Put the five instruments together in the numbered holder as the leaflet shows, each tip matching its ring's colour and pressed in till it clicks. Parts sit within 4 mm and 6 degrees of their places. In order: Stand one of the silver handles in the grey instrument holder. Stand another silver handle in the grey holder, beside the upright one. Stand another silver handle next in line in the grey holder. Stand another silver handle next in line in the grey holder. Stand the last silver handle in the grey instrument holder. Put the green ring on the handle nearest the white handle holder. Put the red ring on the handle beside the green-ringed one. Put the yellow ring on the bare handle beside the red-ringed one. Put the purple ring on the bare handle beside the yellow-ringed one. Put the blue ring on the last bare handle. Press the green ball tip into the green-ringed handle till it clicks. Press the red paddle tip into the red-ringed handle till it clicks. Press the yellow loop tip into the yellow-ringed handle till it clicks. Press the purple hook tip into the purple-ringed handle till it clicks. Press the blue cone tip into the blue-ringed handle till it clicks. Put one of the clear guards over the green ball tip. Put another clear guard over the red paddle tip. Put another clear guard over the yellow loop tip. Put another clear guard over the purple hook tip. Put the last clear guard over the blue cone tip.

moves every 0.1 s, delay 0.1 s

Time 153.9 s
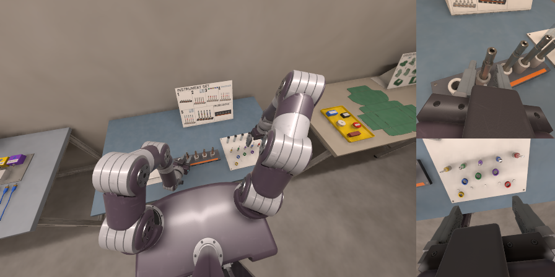C558 R568677354500600500597500523094e556559322 L465704346526545585596500471034e451610303

Re500500499 L476486477485495505500e489462504
L467493482485493505500
L463498487485491505500
L461501491485489505500
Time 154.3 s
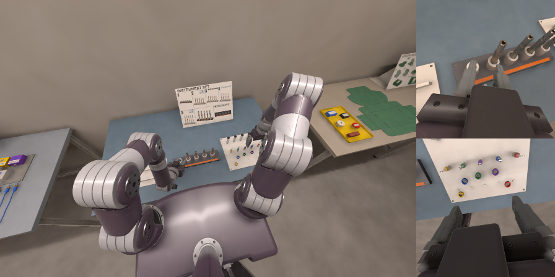C558 R568678354500600500597500523094e556561322 L455700337516563576598502478034e446596303

L460502492485489506500
L461502492485490507500
L462501493484490507500
L462502492483490506500
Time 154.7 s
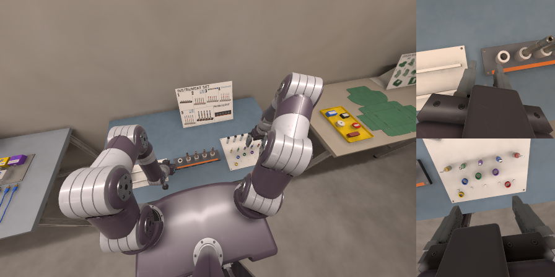C558 R568678354500600500597500523094e556561322 L439701334499579561599507492034e438586303

L460502492483492504500
L459501491482493502500
L457501490481494499500
L458501490482495497500
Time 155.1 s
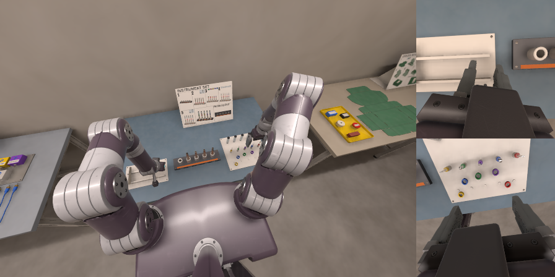C558 R568678354500600500597500523094e556561322 L422702331488592538599512502034e429580303

L465500492486495497500
L473499494490496497500
L476499495492497497500
L477499495492497497500
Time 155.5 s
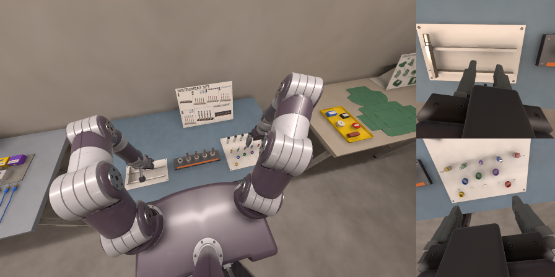C558 R569678354500600500597500523094e556561322 L407702328492598517600507506034e419578302

L478500494493497497500
L479501495494497496500
L480500496495497496500
L481500495495498497500
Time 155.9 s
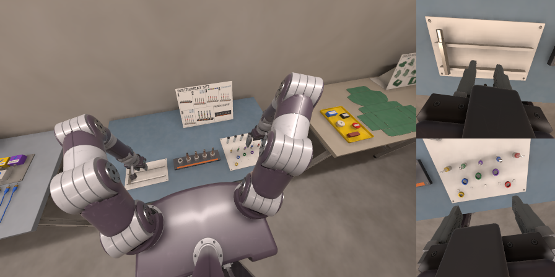C558 R569678354500600500597500523094e556561322 L397702326497600506599502510034e410579303

L481499495494498497500
L474501494491496496500
L463504492487494496500
L461509491484494497500
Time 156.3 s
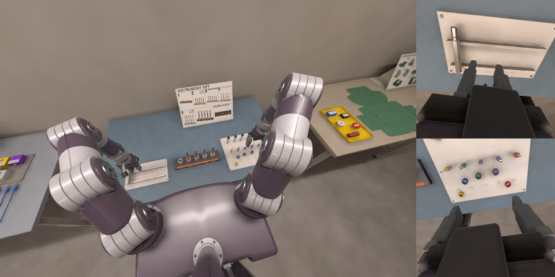C558 R569678354500600500597500523094e556561322 L388703325503600496599498514034e403582303

L467513491483495499500
L480513493485497500500
L491511495490499501500
L498506497495500502500
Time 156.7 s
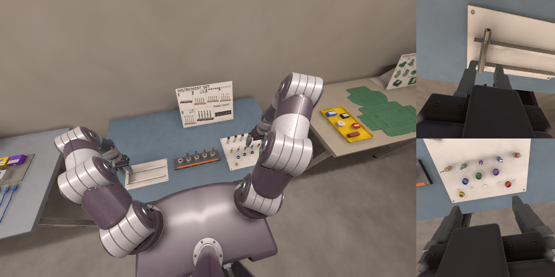C558 R569678354500600500597500523094e557561322 L375708321508596473598498522034e396596306

L500502498
hold
L500500500500500500500
L500499500
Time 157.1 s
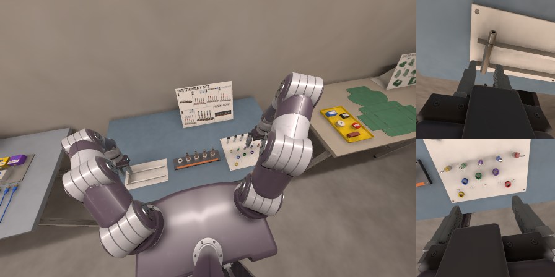C558 R569678354500600500597500523094e556560322 L373709321507595468597501522034e396600307

hold
L501502499499500500500
L501506498497500499500
L501512499496500499500
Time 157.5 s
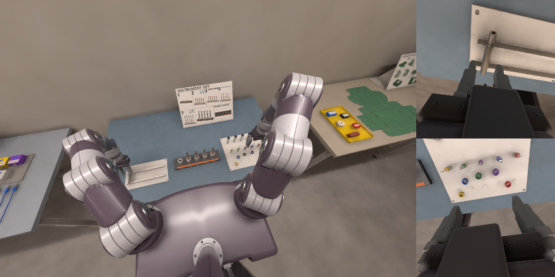C558 R569678354500600500597500523094e556561322 L373710321507594467597501522034e396601307

L500519499496500499500
L500520498497500499500
L500515499
L501508499
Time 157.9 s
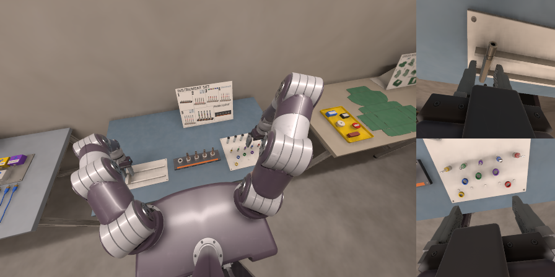C558 R569678354500600500597500523094e556561322 L373717320509592462597500523034e396610308

hold
hold
L500499499500500501466
hold
